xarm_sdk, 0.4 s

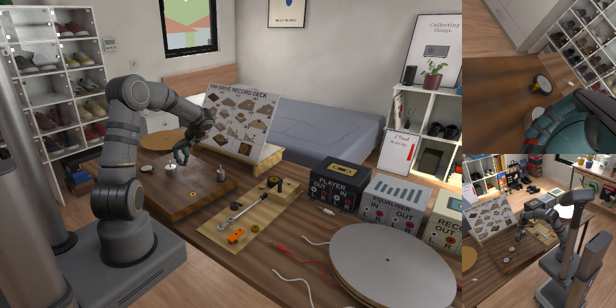R 412 190 909, 0 -1 -100, -24 97 -1, 6, tips 13 29 104, 18 47 105, 4 49 105. Base. Camera -183 -587 1417, 67 59 -44, 65 -76 -2
arm.set_servo_cartesian([412.0, 189.5, 908.7, -179.6, -0.3, -166.2])
arm.set_gripper_position(66)
arm.move_thumb(12.8, 29.1, 104.3)
arm.move_index(18.0, 47.0, 105.1)
arm.move_middle(3.9, 48.9, 105.3)
base.move(0.0, 0.0, 0.0)

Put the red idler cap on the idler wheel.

arm.set_servo_cartesian([370.0, 326.2, 899.2, -180.0, -0.1, -154.0])
arm.set_gripper_position(0)
arm.move_thumb(13.0, 37.5, 101.9)
arm.move_index(17.5, 42.4, 103.6)
arm.move_middle(4.1, 45.6, 104.0)
base.move(-0.1, -0.1, 0.0)
